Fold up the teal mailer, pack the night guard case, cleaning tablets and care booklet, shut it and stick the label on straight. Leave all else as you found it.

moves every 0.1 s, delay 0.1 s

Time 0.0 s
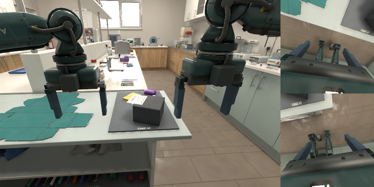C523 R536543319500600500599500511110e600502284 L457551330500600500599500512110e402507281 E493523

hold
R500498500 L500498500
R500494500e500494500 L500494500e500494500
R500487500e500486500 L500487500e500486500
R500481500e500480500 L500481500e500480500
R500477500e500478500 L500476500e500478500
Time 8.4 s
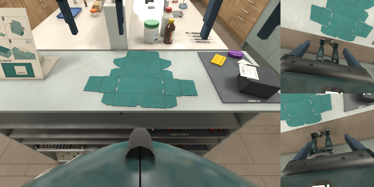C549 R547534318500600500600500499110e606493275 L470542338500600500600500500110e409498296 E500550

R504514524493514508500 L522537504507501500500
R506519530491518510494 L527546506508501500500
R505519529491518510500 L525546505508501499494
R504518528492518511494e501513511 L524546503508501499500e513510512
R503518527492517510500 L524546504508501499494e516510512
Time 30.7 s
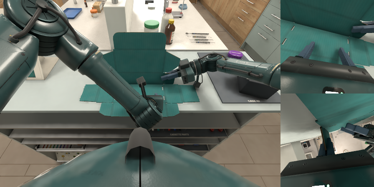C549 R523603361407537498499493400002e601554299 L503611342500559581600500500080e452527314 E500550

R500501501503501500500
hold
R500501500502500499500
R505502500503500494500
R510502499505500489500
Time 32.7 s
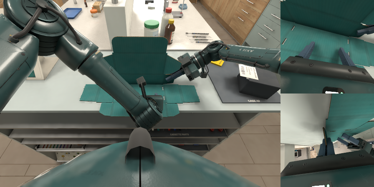C549 R529604360422561486523507403002e598545303 L503611342500559581600500500080e452527314 E500550

R498501506501482498500
R498501505502483498500
R498502505502485498500
R498502506499491498500
R499502506496497499500
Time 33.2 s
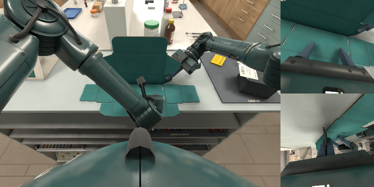C549 R529604361431563465550506413002e583548310 L503611342500559581600500500080e452527314 E500550

R499502506494501499500
R499503506495503499528
R499503506498504499500
R499502505501504499500
R500501505
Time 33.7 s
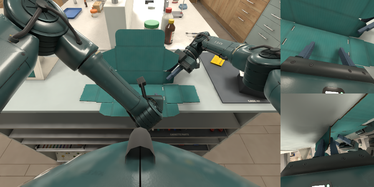C549 R529604363430561463547499412025e575551312 L503611342500559581600500500080e452527314 E500550

R501500505501502500500
R504496507500506501500
R510492510499512501500
R515489513499516501500e530487491
R517488514499518501500
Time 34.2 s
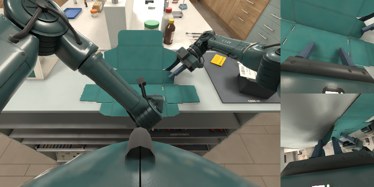C549 R531602366426561472535500406030e580549311 L503611342500559581600500500080e452527314 E500550

R518488514500518501500
R517487514500516501496
R515484515499513505500
R512482515499509508496
R508489510499504506500
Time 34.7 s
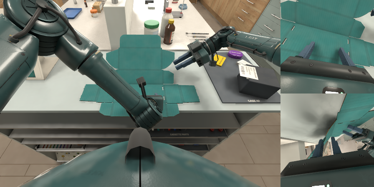C549 R540593373418556494508500400023e595544305 L503611342500559581600500500080e452527314 E500550

R502496504499501503496
hold
R500502501500500500496
hold
R500502502500500500496
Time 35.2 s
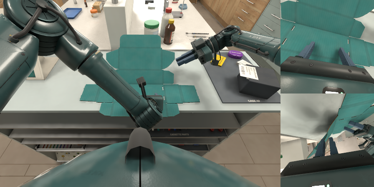C549 R541591374415553495505500400015e595545305 L503611342500559581600500500080e452527314 E500550

hold
R500502502500500500497
hold
R500501502499500500497
hold
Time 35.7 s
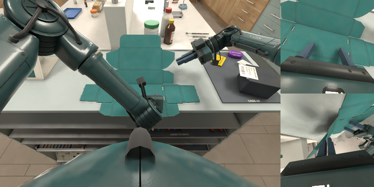C549 R541591374415553496505500400002e595545305 L503611342500559581600500500080e452527314 E500550

R505507506500501501500
R515518514500502503500
R512526518500504505500 L499516498
R493528517500506506500
R475523513500506506500
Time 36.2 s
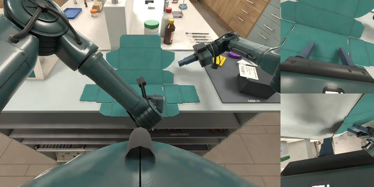C549 R544600380412547500500500400000e586553308 L503611342500559581600500500080e452527314 E500550

R465514508499504506500
R460506505499503506500
R458502503500504506500
R468499501500502504500
R485496499500498500500
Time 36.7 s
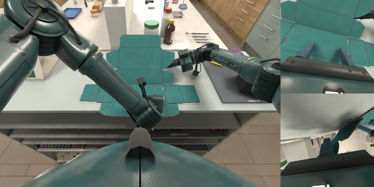C549 R524603381408538505494500400000e582558308 L503611342500559581600500500080e452527314 E500550

R496492496500494496500
R500488491500491493500
R500484484500488492500e506477502
R499483477500483492500e502475503
R497486472501480492500
